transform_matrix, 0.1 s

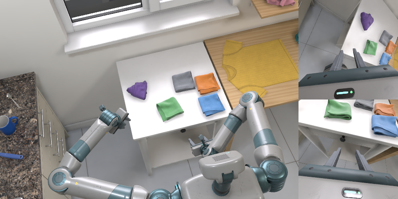R 478 -47 767, 71 7 -70, 10 -100 0, 60. L 583 321 961, 34 -24 -91, 50 -77 40, 40. Base. Camera -280 254 2536, 52 -5 -85, -22 -97 -8
right matrix: 0.695 0.097 0.713 0.478 0.070 -0.995 0.067 -0.047 0.716 0.003 -0.698 0.767; gripper: 0.060
left matrix: 0.794 0.504 0.340 0.583 0.592 -0.768 -0.245 0.321 0.138 0.396 -0.908 0.961; gripper: 0.040
base: 0.000 0.000 0.000

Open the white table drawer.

right matrix: 0.697 0.071 0.714 0.495 0.053 -0.997 0.048 -0.028 0.715 0.004 -0.699 0.762
left matrix: 0.794 0.504 0.340 0.583 0.592 -0.767 -0.245 0.321 0.138 0.396 -0.908 0.960
